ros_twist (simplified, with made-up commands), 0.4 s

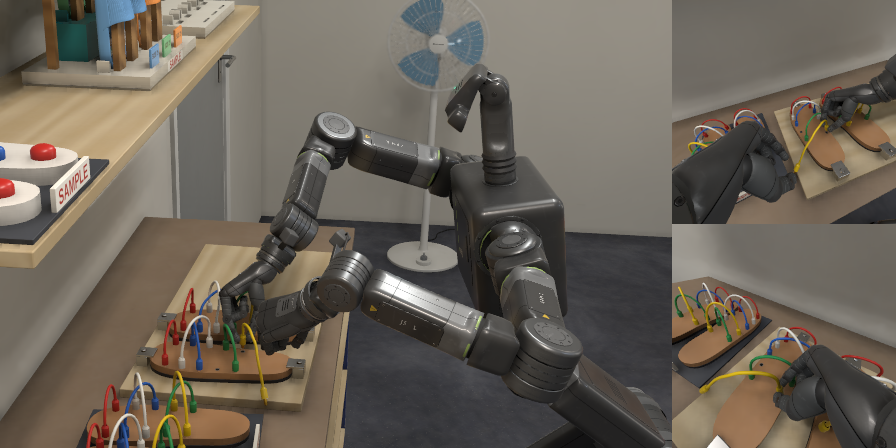R 538 186 73, -6 47 -88, 100 9 -1, 1, tips 15 36 124, 16 58 125, 7 45 63, -10 43 56, -22 42 51. L 462 350 151, -7 -47 -88, -99 15 0, 10, tips 15 -29 124, 16 -64 125, 6 -44 74, -10 -40 66, -21 -39 59. Base. Camera 469 1746 911, -6 -93 -37, -100 5 3

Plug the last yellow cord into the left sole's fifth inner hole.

right_twist: {linear: {x: 0.002, y: -0.002, z: 0.001}, angular: {x: 0.00, y: 0.00, z: 0.00}}
right_gripper: {position: 0.000}
right_thumb: {thumb_x: 0.000, thumb_y: 0.000, thumb_z: 0.000}
right_index: {index_x: 0.000, index_y: 0.000, index_z: 0.000}
right_middle: {middle_x: 0.000, middle_y: 0.000, middle_z: 0.000}
right_ring: {ring_x: 0.000, ring_y: 0.000, ring_z: 0.000}
right_little: {little_x: 0.000, little_y: 0.000, little_z: 0.000}
left_twist: {linear: {x: -0.001, y: -0.002, z: 0.001}, angular: {x: 0.00, y: 0.00, z: 0.00}}
left_gripper: {position: 0.010}
left_thumb: {thumb_x: 0.000, thumb_y: 0.000, thumb_z: 0.000}
left_index: {index_x: 0.000, index_y: 0.000, index_z: 0.000}
left_middle: {middle_x: 0.000, middle_y: 0.000, middle_z: 0.000}
left_ring: {ring_x: 0.000, ring_y: 0.000, ring_z: 0.000}
left_little: {little_x: 0.000, little_y: 0.000, little_z: 0.000}
cmd_vel: {linear: {x: 0.000, y: 0.000}, angular: {z: 0.000}}
